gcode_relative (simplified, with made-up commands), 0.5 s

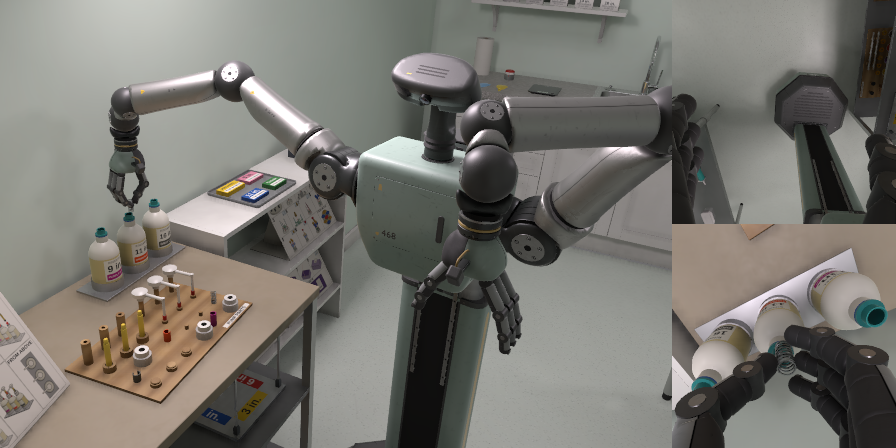R 211 -829 239, 4 0 -100, 98 -19 4, 11, tips 0 -14 145, 23 10 146, 0 15 147, -23 10 146. L 425 233 420, 0 0 -100, 0 -100 0, 126, tips 0 76 145, 23 -74 147, 0 -74 147, -23 -74 147. Base. Camera 1174 481 940, -75 -49 -44, -56 82 5

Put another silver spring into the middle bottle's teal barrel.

T1 G91 G1 X-4.2 Y-22.6 Z-2.1 A0.0 B0.0 C0.0 S0.0
T2 G91 G1 X-0.2 Y0.3 Z0.0
